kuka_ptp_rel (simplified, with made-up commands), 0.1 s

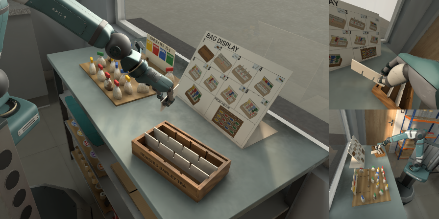R joints 81 13 110 15 32, 177 -559 146, 34 -10 -94, -28 -96 0, 0, tips 15 40 125, 21 54 126, 4 54 126. Torso joints 473. Base. Camera -576 -710 642, 80 16 -57, 23 -97 5

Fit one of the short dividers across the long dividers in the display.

PTP_REL {A1 1.08, A2 -0.18, A3 0.58, A4 -0.88, A5 0.14}
SET_base({forward 0.5, left 0.0, turn_left -0.08})
